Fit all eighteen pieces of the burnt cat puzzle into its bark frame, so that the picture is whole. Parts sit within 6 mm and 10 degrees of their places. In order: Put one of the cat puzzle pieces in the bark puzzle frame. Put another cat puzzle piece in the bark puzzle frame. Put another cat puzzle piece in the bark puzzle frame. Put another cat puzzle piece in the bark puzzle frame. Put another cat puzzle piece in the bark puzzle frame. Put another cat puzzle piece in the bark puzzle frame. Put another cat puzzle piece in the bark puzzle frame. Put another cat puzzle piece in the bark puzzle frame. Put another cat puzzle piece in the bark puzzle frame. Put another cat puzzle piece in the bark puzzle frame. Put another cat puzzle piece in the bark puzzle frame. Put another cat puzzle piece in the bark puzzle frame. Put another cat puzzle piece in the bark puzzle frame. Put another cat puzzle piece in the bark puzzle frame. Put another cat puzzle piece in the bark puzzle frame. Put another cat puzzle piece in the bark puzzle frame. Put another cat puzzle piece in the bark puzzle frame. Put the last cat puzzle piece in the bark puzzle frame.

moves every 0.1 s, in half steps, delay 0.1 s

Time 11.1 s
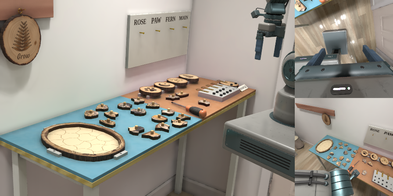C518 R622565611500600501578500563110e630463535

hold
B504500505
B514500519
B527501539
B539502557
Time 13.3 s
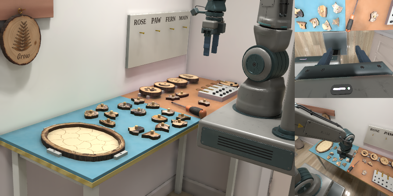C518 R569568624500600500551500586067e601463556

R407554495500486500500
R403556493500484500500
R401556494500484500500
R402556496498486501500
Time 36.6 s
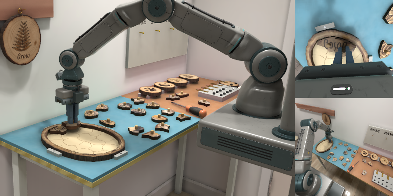C518 R444627576500600500568500573010e515520559

R502504499
R500510500
R500512500
R498512501
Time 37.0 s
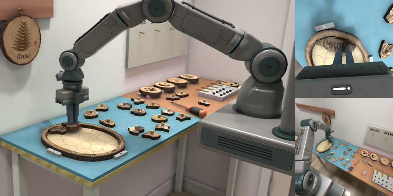C518 R445628576500600500568500573010e515520558

R498518501
R498520501
R500502500
hold
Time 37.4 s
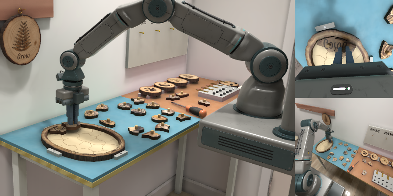C518 R444628576499600500568501573010e514520559

hold
hold
hold
hold
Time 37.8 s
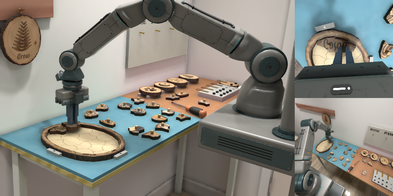C518 R444628576500600500568500573010e514520559

R503498500
R506494498
R515492496500498500500
R523494494
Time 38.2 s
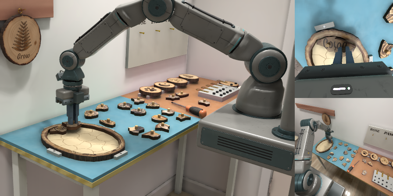C518 R445627576500600500568500573010e515519558

R518498496500498500500
hold
hold
hold
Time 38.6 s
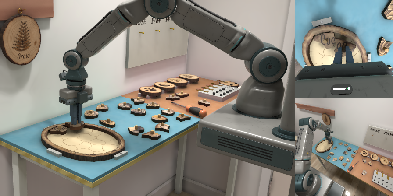C518 R448627575500600500567500574010e516516558

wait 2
R499500498
R497502500501500502500
R498506501
R501510502
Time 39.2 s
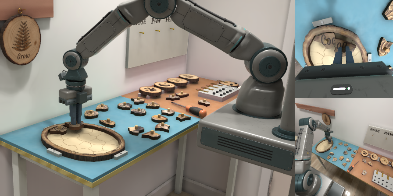C518 R447627575500600501567500574010e516517558

R503510500
R500510500
R500510500
R497510500
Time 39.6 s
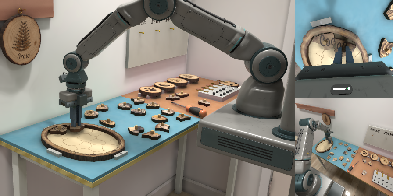C518 R448629575500600501567500574010e515518558

R496506501
R491502502
R490500503
R490500503
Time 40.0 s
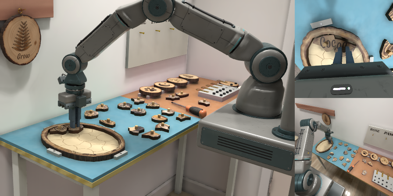C518 R446631575500600501567500574010e515519558

R492500503
R492498503
R490498503
hold
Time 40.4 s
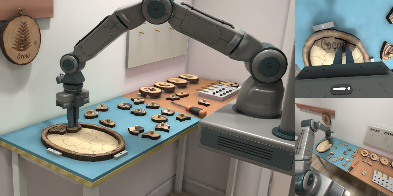C518 R445630576500600501567500574010e514521558

hold
R500500500
R500502500
hold
R501502502
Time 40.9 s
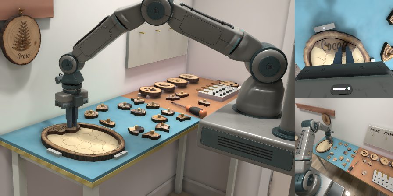C518 R444631576500600501567500574010e514522559

hold
hold
R500500500
R500500500500500500519
hold
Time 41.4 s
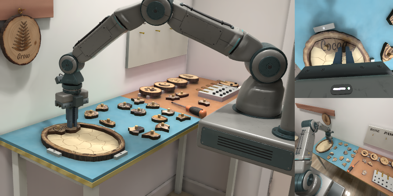C518 R444631576500600501567500574010e514522559

hold
hold
R500498500
R500488500
R503476500
